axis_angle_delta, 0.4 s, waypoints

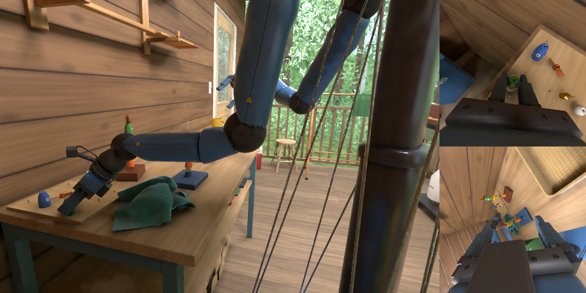R 581 -122 307, 17 77 -62, 0 -63 -78, 94. L 456 555 34, 35 61 -71, 86 -50 0, 27. Base. Camera -250 645 348, 73 -65 -24, -66 -75 2

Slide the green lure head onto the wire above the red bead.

right position: 0.0 0.0 0.0
left position: 0.0 -0.1 4.0; rotation: -0.92 0.25 -0.29 0.1; gripper: 1.8
base: 0.0 0.0 0.0
